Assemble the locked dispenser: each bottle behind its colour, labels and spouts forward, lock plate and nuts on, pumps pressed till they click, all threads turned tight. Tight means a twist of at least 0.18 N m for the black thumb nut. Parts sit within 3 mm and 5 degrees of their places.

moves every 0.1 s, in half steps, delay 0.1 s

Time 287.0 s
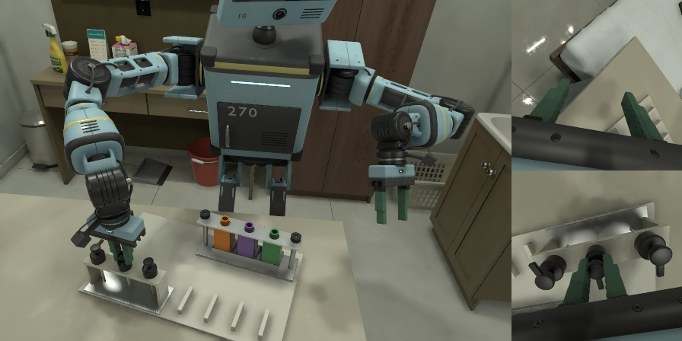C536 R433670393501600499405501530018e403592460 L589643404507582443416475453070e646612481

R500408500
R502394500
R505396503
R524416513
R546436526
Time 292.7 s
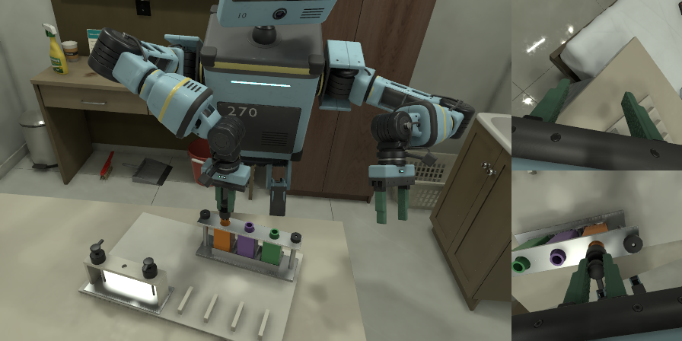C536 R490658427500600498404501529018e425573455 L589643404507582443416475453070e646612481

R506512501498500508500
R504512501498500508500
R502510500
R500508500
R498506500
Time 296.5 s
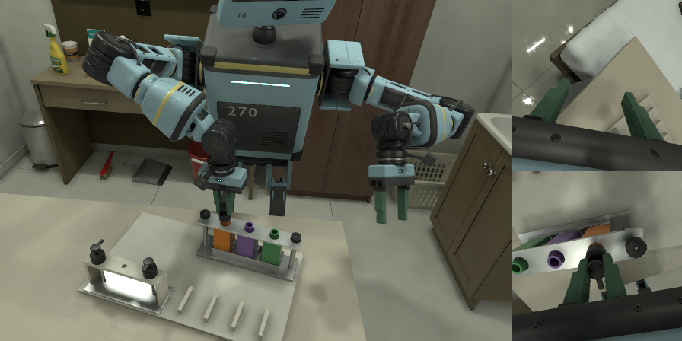C536 R489662428507600495405508529018e421575456 L589643404507582443416475453070e646612481

R505500495504500503500
R505502497505500505500
R503502496505498503500
R502504498502498502500
R500502498500500500500
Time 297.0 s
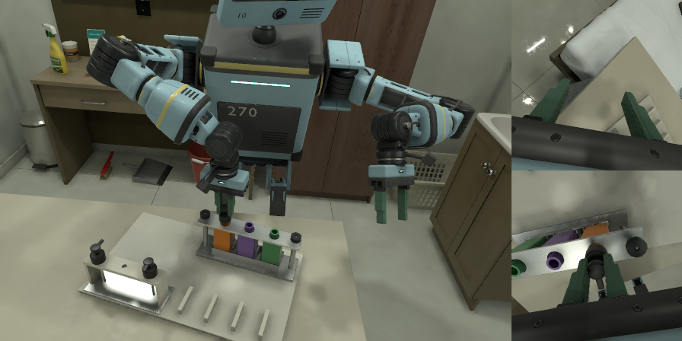C536 R490662427503600500404503529019e424576454 L589643404507582443416475453070e646612481

hold
hold
R500508500
R500516500
R500520500
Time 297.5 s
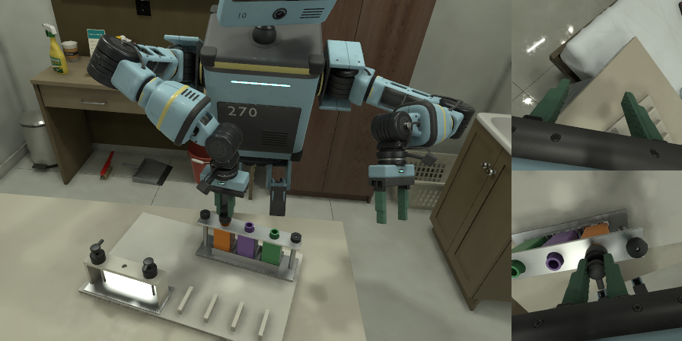C536 R490663427503600500404503529020e424576454 L589643404507582443416475453070e646612481

R500518500
R502520500
R502526500
R500530500
hold
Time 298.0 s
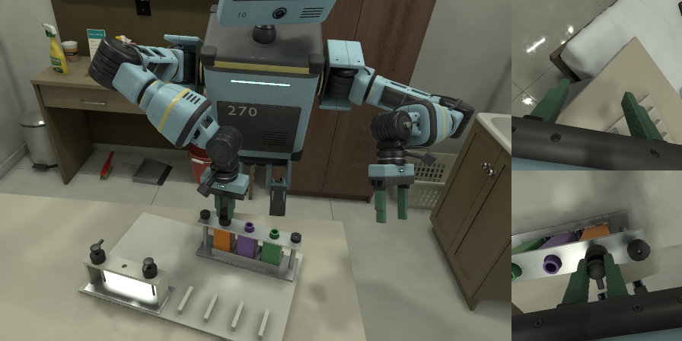C536 R490665427502600499404502529020e424577454 L589643405507582443416475453070e645612481

R500524500
R502512498e502502498
R502504498e502496500
R502496498
R502494498
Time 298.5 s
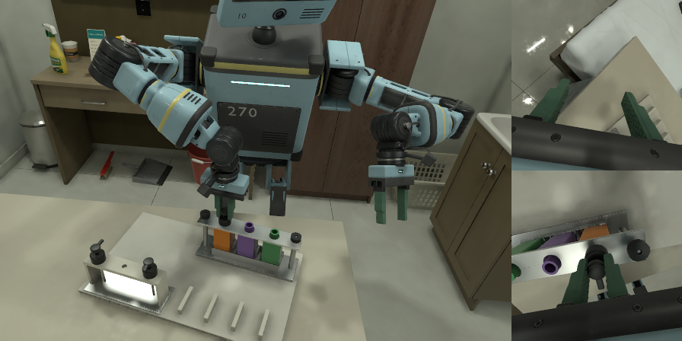C536 R490665427502600499404502529020e425577454 L589643404507582443416475453070e646612481

hold
hold
hold
R502494498500500498516
hold
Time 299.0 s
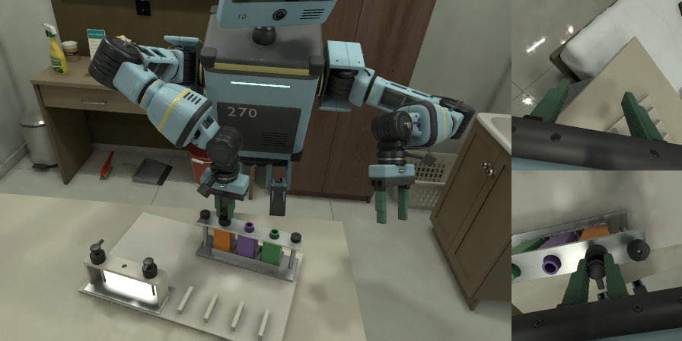C536 R490665427502600500404502529020e425576454 L589643404507582443416475453070e646612481

hold
hold
R500498500
R500486500
R498472500
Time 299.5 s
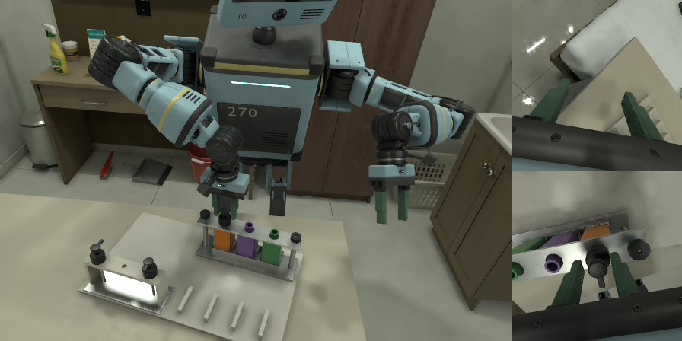C536 R490664427503600500404503529036e424576454 L589643404507582443416475453070e646612481

R489456496
R475448491
R453462482
R430484473
R415502466502502502500
